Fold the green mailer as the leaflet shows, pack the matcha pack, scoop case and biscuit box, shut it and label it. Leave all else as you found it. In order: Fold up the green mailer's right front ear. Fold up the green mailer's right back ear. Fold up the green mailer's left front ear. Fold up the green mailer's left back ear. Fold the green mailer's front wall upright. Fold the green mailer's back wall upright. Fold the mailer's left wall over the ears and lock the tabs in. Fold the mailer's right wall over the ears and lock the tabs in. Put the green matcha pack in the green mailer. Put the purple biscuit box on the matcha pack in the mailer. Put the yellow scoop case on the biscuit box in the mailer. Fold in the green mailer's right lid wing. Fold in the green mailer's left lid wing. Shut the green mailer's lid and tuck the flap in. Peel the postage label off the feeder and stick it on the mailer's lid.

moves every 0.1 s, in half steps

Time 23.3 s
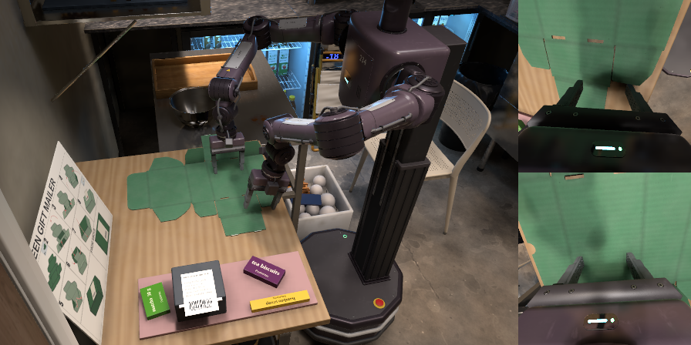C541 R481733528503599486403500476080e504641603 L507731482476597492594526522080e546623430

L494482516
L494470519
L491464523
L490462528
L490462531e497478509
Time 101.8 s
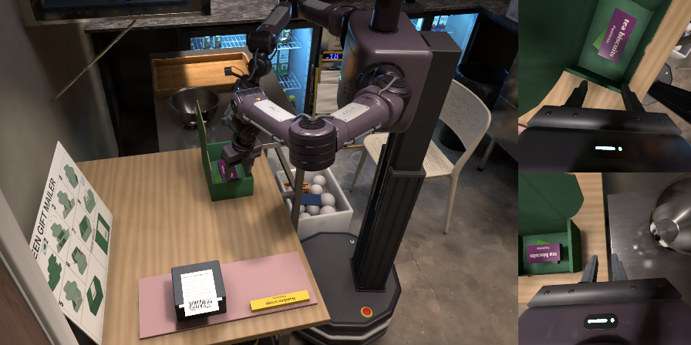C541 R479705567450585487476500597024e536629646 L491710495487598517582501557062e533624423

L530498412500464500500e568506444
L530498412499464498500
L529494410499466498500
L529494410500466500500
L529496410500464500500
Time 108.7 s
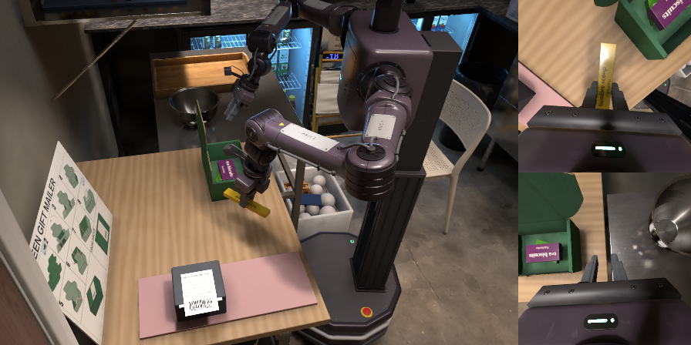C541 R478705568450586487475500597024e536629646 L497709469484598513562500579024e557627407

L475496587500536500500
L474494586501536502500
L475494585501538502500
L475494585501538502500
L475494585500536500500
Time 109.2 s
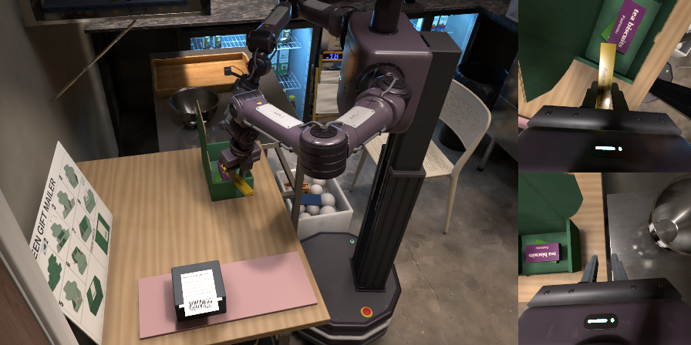C541 R478705568450586487475500597024e536630646 L489709492489598518586500552024e536625420

L475496585500536500500e432490570
L475498585500536500500e437492572
L477502583501532502500e446494570
L481516578501520502500
L483532567
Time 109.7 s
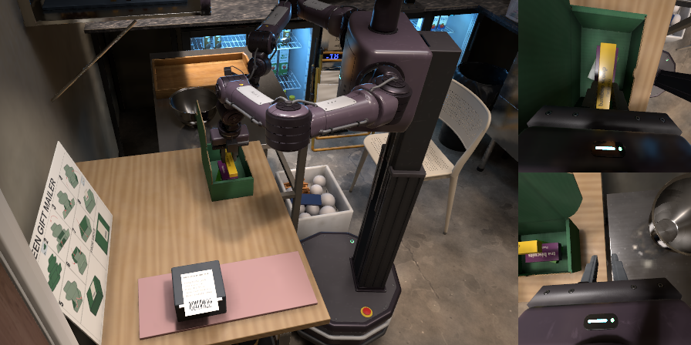C541 R478705568450586487475500597024e536630646 L482710516495598520597500525024e520623439

L491550540
L500558510
L502546496
L504528495
L503512498
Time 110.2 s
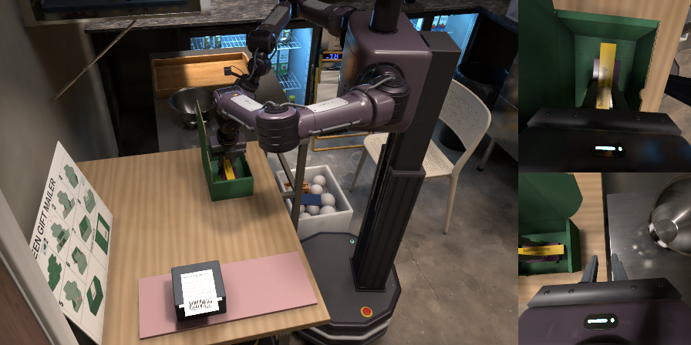C541 R478705568450586487475500597024e536630646 L481722521495598520597500524024e517630444

hold
hold
hold
hold
R502498496 L504500495
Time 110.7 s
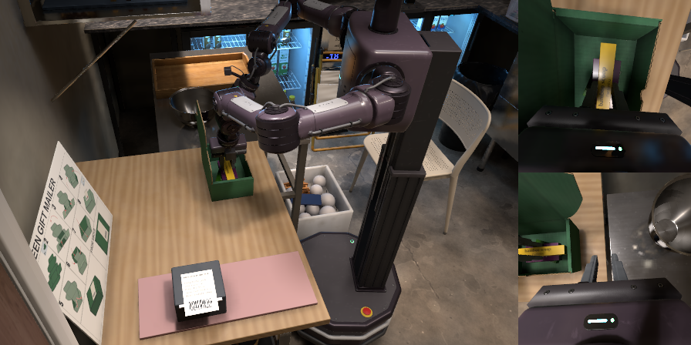C541 R478705568450586487475500597024e536630646 L481723521495598520597500525024e517630444

hold
hold
hold
L502500499500500500511
hold
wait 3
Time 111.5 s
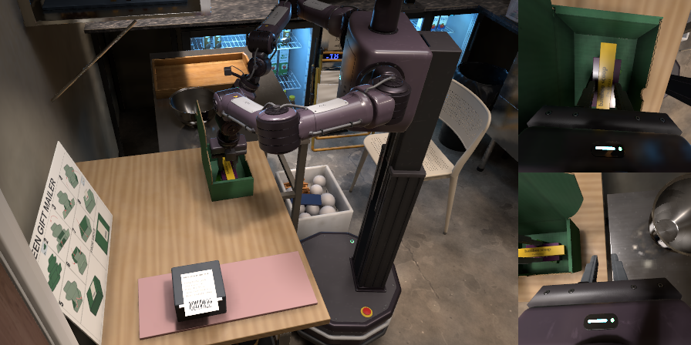C541 R478705568450586487475500597024e536630646 L481723520495598520597500525035e517631444

hold
hold
hold
L503468498
L504440499
L508440502
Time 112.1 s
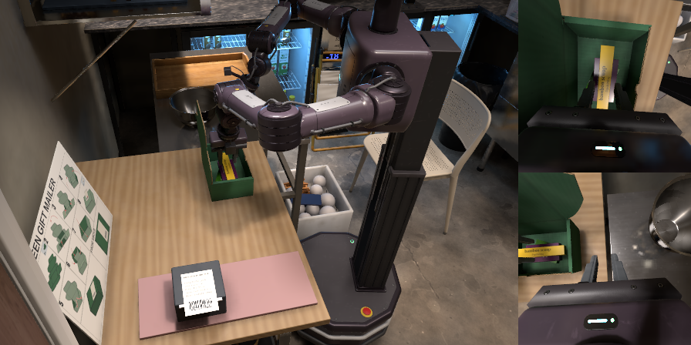C541 R478705568450586487475500597024e536630646 L481715520495598520597500525035e517628443

L516460502e502478499
L511478502
hold
hold
hold
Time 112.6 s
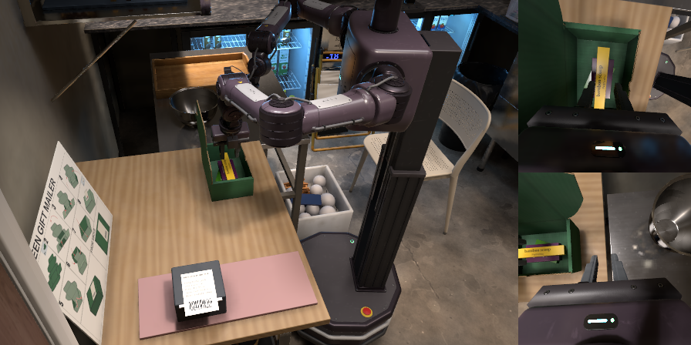C541 R478705568450586487475500597024e536629646 L483711521495598520597500525035e518625442

hold
R501498502 L501498502 B499499502
R499498506500502500500 L495498503500502500500 B497498505
R496498508500504500500 L488498508500504500500 B494496509
R495498511500506500500 L486498512500506500500 B492494513
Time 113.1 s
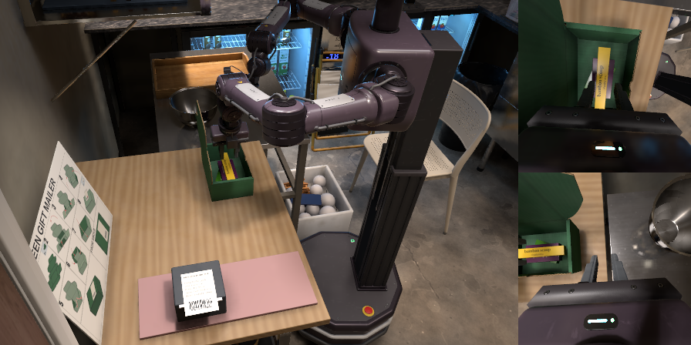C541 R478705568450586487475500597024e536629646 L482711521495598520597500524035e520625444

R493498514500506500500 L483498514500508500500 B491493516
R490498517500508500500 L478498515500506500500 B490493517
R487500516500508500500 L477500516500506500500 B489492519
R488500515500508500500 L476500514501508502500 B488491520
R490498517501508502500 L476498514501508502500 B488491520
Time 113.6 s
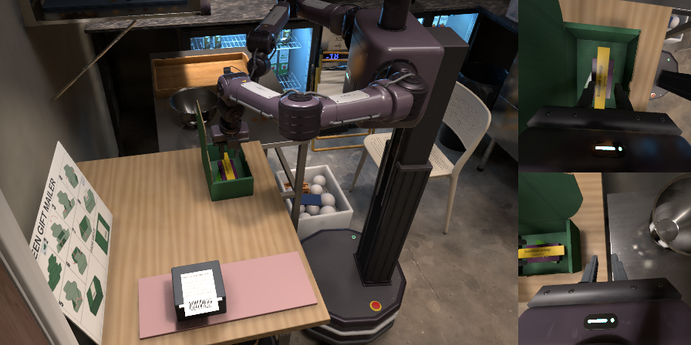C541 R478705568451586487475500597024e534629646 L482711521495598520597500524035e528624449

R491498516501508502500 L478498515500508500500 B489492518
R490498514500506500500 L480498513500506500500 B490493516
R491498511500504500500 L481500511500506500500 B492494514
R494498509500504500500 L486500507 B493495512
R496498505500504500500 L492498503501502502500 B495497509
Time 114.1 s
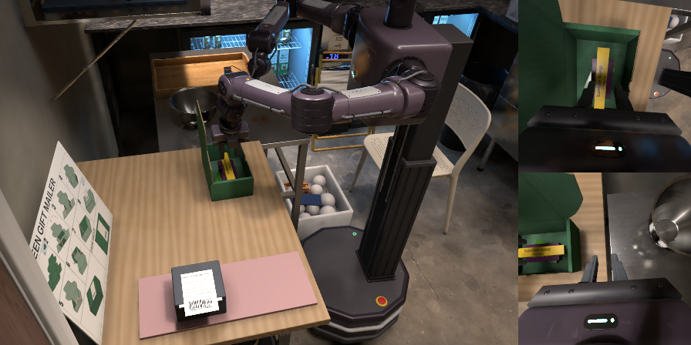C541 R478705568450586487475500597024e534630647 L483711521495598520597499525035e535624455

L498498501
hold
hold
R500500500
hold
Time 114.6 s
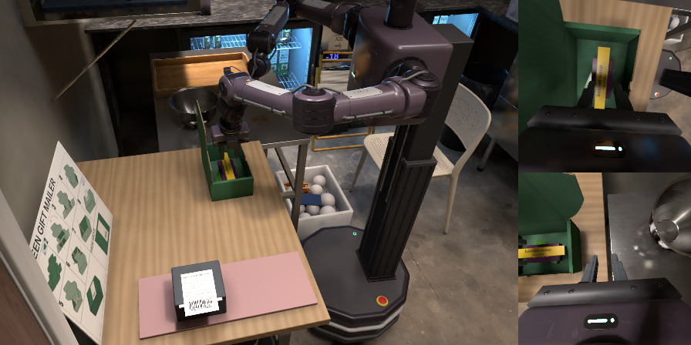C541 R478705567450586487475500597024e533630646 L482711521495598521597500525035e536624455

hold
hold
R503498498
hold
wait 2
R485494496498490501497 L509498484505488504464
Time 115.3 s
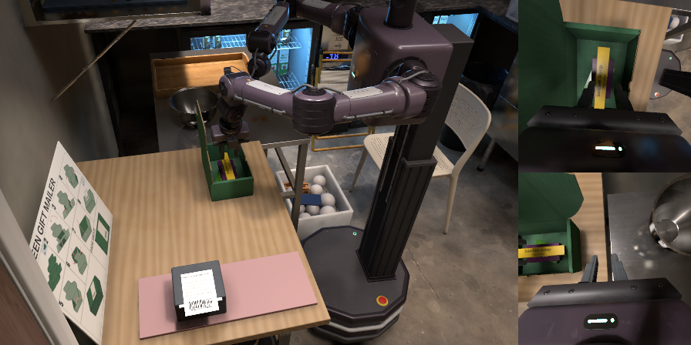C541 R478705567450586487475500597024e533630646 L483711521495598521597500525035e537624455

R468490492499480503500 L514498471510476508500
R463488491499476503500 L516498463513470508500
R463488491499476503500 L514496464516470509500
R462488494498476501500 L514496467514472510500
R462490494497476502497 L515498468513472508500
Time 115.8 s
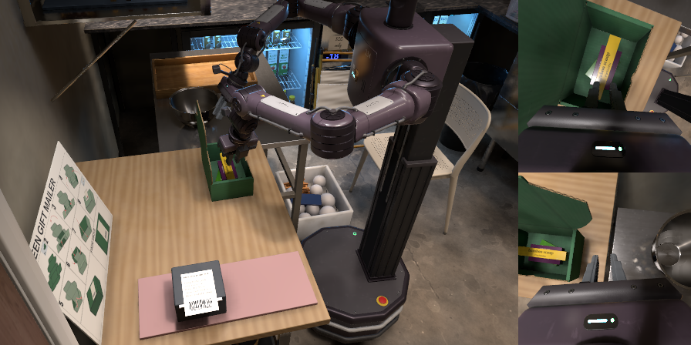C541 R468703566453585476455500589021e535630648 L486711512481594529587503549011e547629437

R462490494498476504500 L514498467513472508500
R464490493499476503497 L515498465513472508500
R464488490498478501500 L514498464513472508500
R464488490498478501497e485494481 L514498464513472508500
R465492488499476503500e480494477 L512496465513472508500
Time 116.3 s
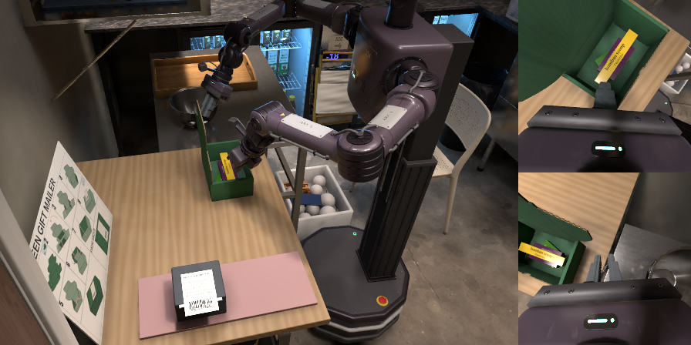C541 R457700564459584465436501577012e533629646 L489710502465588532570502571000e561633424

R467494484498476504497e480498477 L515498468513474508500
R469494480497476502500e478498474 L509510482508484504500
R468494478499478503497 L505522494
R467496476499478503500 L503526501
R473496477498478501497 L506524501
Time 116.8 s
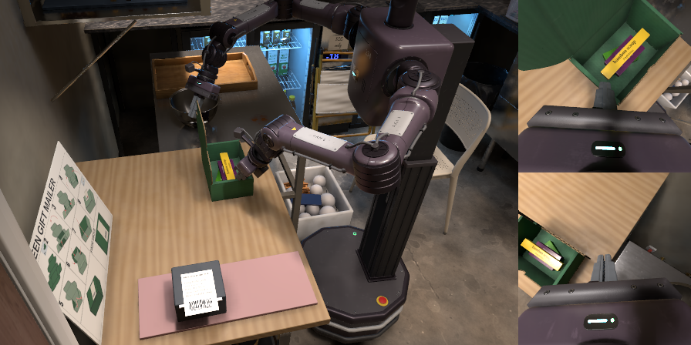C541 R448699558466582455420500560002e527628638 L491714498458585533561500579000e567636420

R484496487498486501500 L509526499
R496498491 L509532499
R505502475 L511534498
R511502456
R531500471
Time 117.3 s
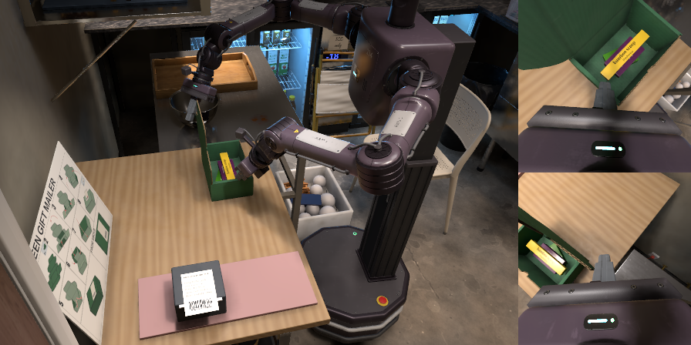C541 R447699551468582452417500555000e524629633 L491714498456583533560500580000e568636420

R555498499
R571498508e525496541 Le490512507
R572500499 L510534500e487502506
R560498481500508500500
R546500464500516500500
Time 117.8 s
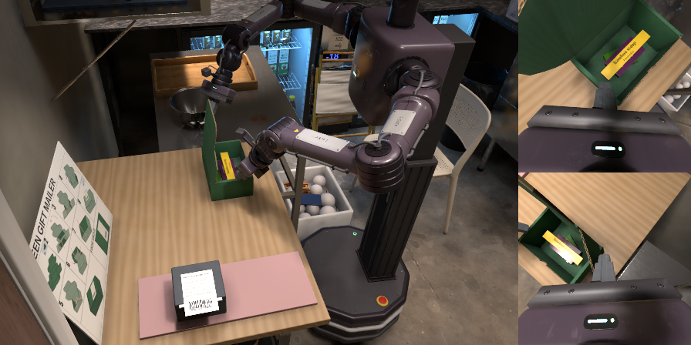C541 R464699550466582453418500558000e530629642 L491714498456583533560501580000e568636420

R536500456500520500500
R531500453499524498500
R521500445501526497500
R507500439502526499500
R489500437500526500500
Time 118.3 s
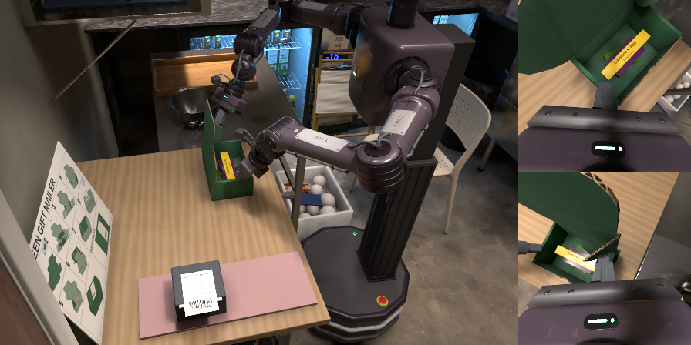C541 R470699537457582462434499575000e524630633 L491714498456583533560500580000e568636420

R475500442500524500500e462498427
R467500455500518500500e473494436
R464498469500514500500
R474500484
R486500493
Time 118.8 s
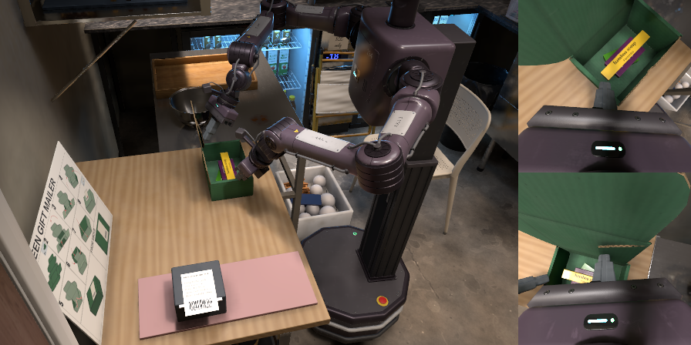C541 R463699526452582470446499584000e517629618 L491714498456583534560500580000e568635420

hold
hold
hold
R529500514498500501500
R559502533498502501500
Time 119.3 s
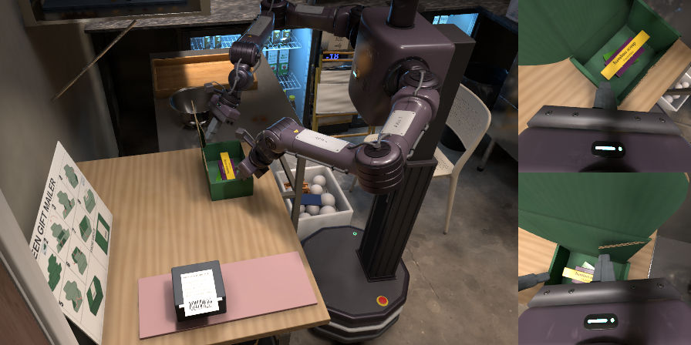C541 R467699528451582469446500584000e518630620 L491714498456583534561500580000e568635420

R565510543497504502500
R555518545496504508500e524510556 L511530498
R537528547491506516500e534520564 L511504498
R521534549486510522500e543528570 L509478492497500495500
R518538551485510525500 L492460464497496499500
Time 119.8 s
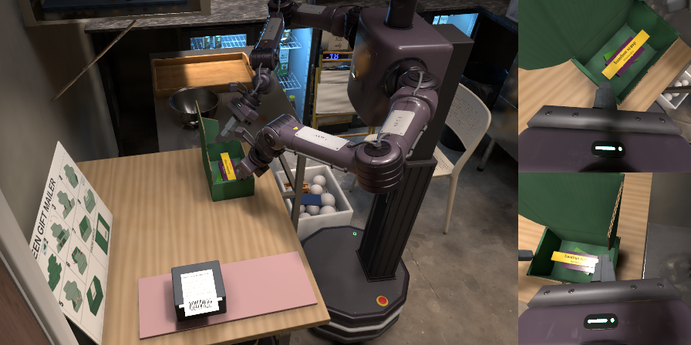C541 R477706541439572466452501588000e526634637 L491711497457584532560500580000e568634419

R520538551487510523500 L481456429499492503500
R514534534491508516500 L475464413502490503500
R506528513 L468466413502488503500
R503526501 L456472424501488502500
R504526499 L441476441501488502500
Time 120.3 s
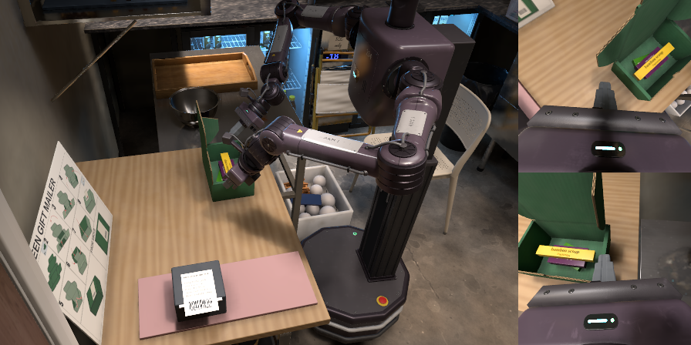C541 R480713546431564466456501590000e534640645 L481701475452583529551500586000e577631415

R509528503 L425480464502488503500e461490517
R511536505 L418484486502490503500
R512538507 L437492518
R512538507505498494500 L470498542
L514500539498498501500
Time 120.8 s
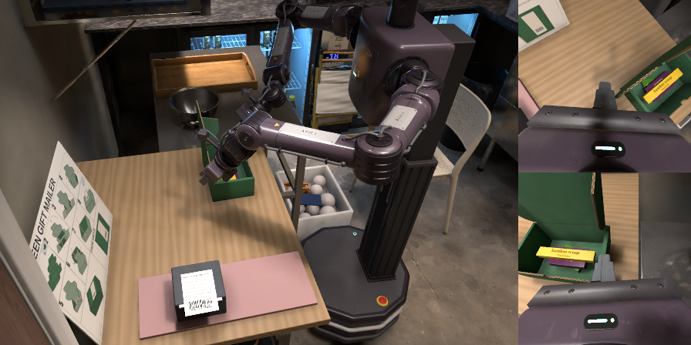C541 R480713547429560465457501590000e534641646 L467699477449582527547500588000e566630421

L551500528
L565500528
L562500538
L543500548502494499500
L523500555502484499500e476498511
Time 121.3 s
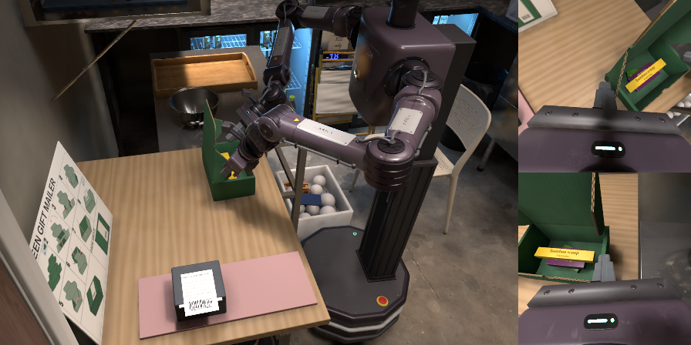C541 R480714547428560465457501590000e534641646 L481699486448582525542500591000e571631418

Re490502490 L512500557500478500500e461494524
L503498558500474500500
L490500557499474498500
L478500556499474498500
L462500550500474500500
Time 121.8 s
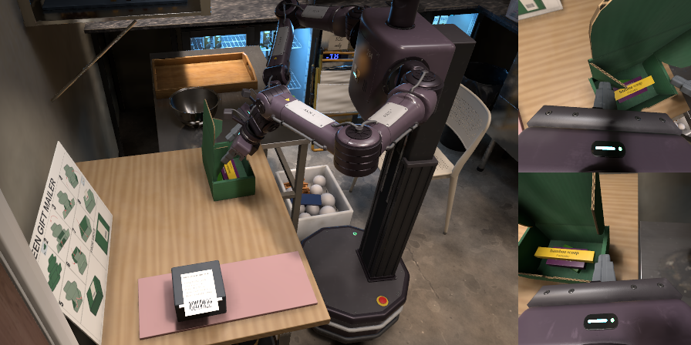C541 R480714547428560465457501590000e534640645 L479699501444582511519500598000e556631428

L450500541500478500500
L449500525500482500500
L456500510500484500500
L470500501e481492522
L483500497e492492506
